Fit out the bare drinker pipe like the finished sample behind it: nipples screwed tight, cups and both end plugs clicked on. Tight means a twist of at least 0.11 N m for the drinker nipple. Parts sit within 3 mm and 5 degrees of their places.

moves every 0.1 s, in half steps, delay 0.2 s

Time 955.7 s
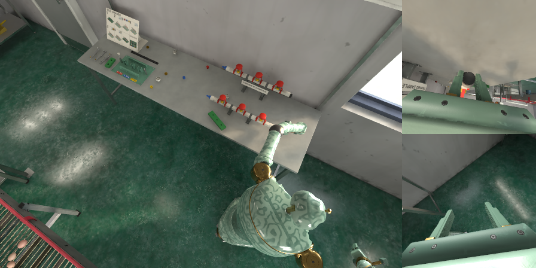C565 R712837227552579533553500415071e650805147 L638885445437568538449500414026e613812401

L485504509
L492500505
L497498501
L501496498
L501496498
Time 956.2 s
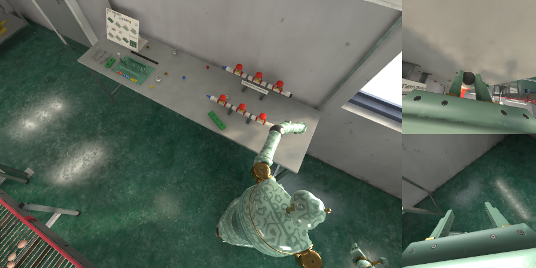C565 R712837228552579533553500415071e650805147 L638885445437568537449500414026e614812401

hold
hold
L501496498502500501516
hold
hold
hold
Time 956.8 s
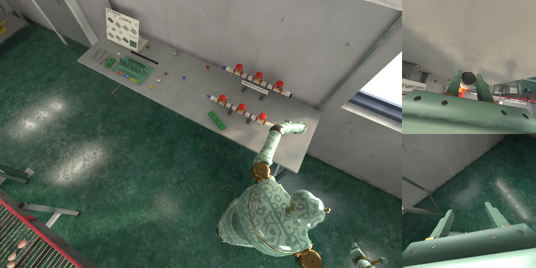C565 R712836228552579533553500415071e650805147 L638885445436567538449500414042e614812401

L505492496
L520476487
L531460477498502499500
L532448469501502496500
L522438462500506488500
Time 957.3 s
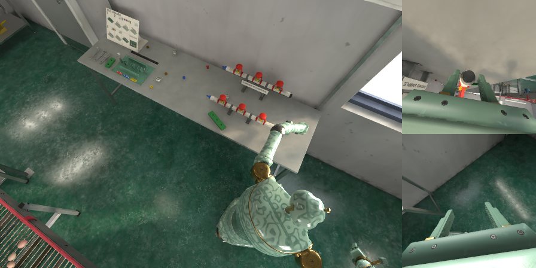C565 R712837228552579533553500415071e650805147 L642880442437567538449500414042e616809400

L505430456500510481500e441442528
L488422449499514476500
L478418445500516471500
L474420445499516468500
L476428449500516471500
